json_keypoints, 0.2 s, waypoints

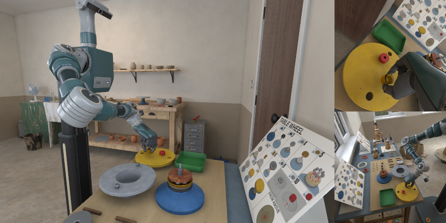R 384 -13 70, -1 -1 -100, 100 -3 -1, 13, tips 15 26 124, 15 63 125, 7 45 62, -10 42 56, -22 41 51. Base. Camera 701 -738 400, -29 94 -17, 95 30 1
{"arm": {"points": [384.6, -12.2, 190.1, 367.5, -12.6, 70.2, 400.2, -13.5, 70.0], "thumb": [15.2, 26.3, 124.2], "index": [15.2, 62.7, 125.4], "middle": [6.5, 45.3, 62.4], "ring": [-10.0, 42.0, 56.0], "little": [-22.0, 41.4, 50.9]}, "base": [0.0, 0.0, 0.000]}

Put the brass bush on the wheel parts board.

{"arm": {"points": [384.9, -12.5, 182.2, 374.2, -13.1, 62.3, 394.2, -13.6, 62.2], "thumb": [16.2, 42.6, 119.5], "index": [18.1, 46.0, 119.6], "ring": [-10.4, 41.5, 56.6], "little": [-21.5, 41.5, 51.1]}, "base": [0.0, -0.1, 0.000]}
